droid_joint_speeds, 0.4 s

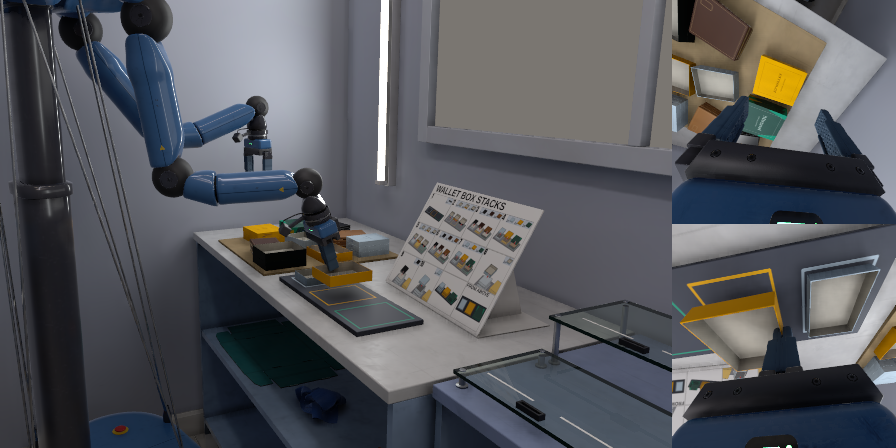R joints 38 1 93 8 -78 -27, 432 -451 75, 30 -6 -95, 21 98 1, 1. L joints -12 29 83 0 -112 12, 584 108 226, 0 0 -100, 0 100 0, 94. Torso joints 801. Base. Camera -555 -1624 513, 63 74 -21, 76 -65 1

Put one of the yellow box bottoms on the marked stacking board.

[0.06, 0.02, -0.19, 0.01, 0.17, -0.03, 1.00, 0.00, 0.00, 0.00, 0.00, 0.00, 0.00, 0.00, 0.000, 0.000, 0.000, 0.000]
